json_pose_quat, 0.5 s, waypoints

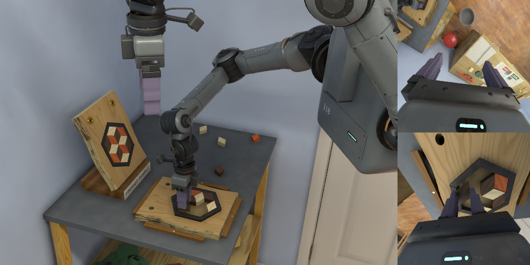R 405 -299 912, 0 0 -100, -49 -87 0, 30. L 530 72 1472, 0 0 -100, 0 100 0, 94. Base. Camera 586 842 1839, -17 -85 -50, -98 18 2
{"right": {"position": [0.405, -0.299, 0.912], "rotation": [0.001, 0.967, -0.255, -0.002], "gripper": 0.030}, "left": {"position": [0.530, 0.072, 1.472], "rotation": [0.001, 0.000, 1.000, 0.000], "gripper": 0.094}, "base": [0.000, 0.000, 0.000]}

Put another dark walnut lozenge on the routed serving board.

{"right": {"position": [0.407, -0.300, 0.897], "rotation": [0.002, 0.967, -0.255, -0.001], "gripper": 0.019}}
